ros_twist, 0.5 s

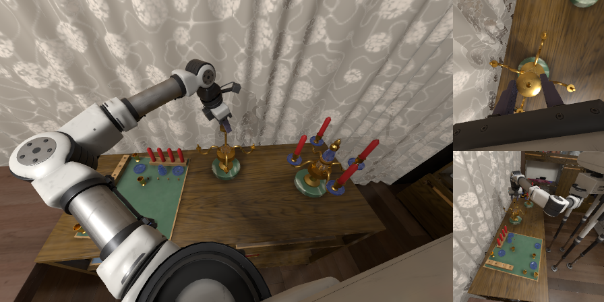R 729 -165 1053, 9 -33 -94, -97 -24 -1, 41. Base. Camera 247 -23 1447, 66 -20 -73, -29 -96 0

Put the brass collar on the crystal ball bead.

twist: {linear: {x: 0.003, y: -0.007, z: -0.016}, angular: {x: 0.00, y: 0.00, z: 0.00}}
gripper: {position: 0.031}
cmd_vel: {linear: {x: 0.000, y: 0.000}, angular: {z: 0.000}}
